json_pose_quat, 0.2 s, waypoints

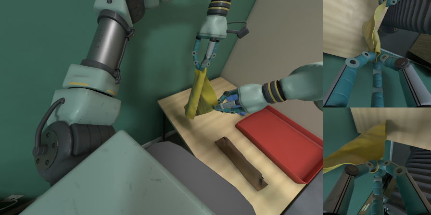R 442 55 261, -4 62 -79, -80 -49 -34, 0, tips 0 -8 148, 5 5 149, -5 5 148. L 486 180 370, -26 -9 -96, -79 -56 26, 1, tips 0 7 148, 8 -5 148, -7 -3 148. Base. Camera 86 49 591, 49 41 -77, 64 -77 0
{"right": {"position": [0.442, 0.055, 0.261], "rotation": [0.283, -0.847, 0.419, 0.163], "gripper": 0.000, "thumb": [0.000, -0.008, 0.148], "index": [0.005, 0.005, 0.149], "middle": [-0.005, 0.005, 0.148]}, "left": {"position": [0.486, 0.180, 0.370], "rotation": [0.102, 0.877, -0.460, -0.094], "gripper": 0.001, "thumb": [0.000, 0.007, 0.148], "index": [0.008, -0.005, 0.148], "middle": [-0.007, -0.003, 0.148]}, "base": [0.000, 0.000, 0.000]}

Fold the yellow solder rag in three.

{"right": {"position": [0.436, 0.058, 0.277], "rotation": [0.235, -0.853, 0.452, 0.119], "gripper": 0.003, "thumb": [0.000, 0.005, 0.141], "index": [-0.010, -0.006, 0.138], "middle": [0.009, -0.005, 0.137]}, "left": {"position": [0.488, 0.197, 0.360], "rotation": [0.095, 0.885, -0.451, -0.066], "gripper": 0.002, "thumb": [0.000, -0.006, 0.141], "index": [-0.009, 0.005, 0.138], "middle": [0.009, 0.005, 0.138]}}
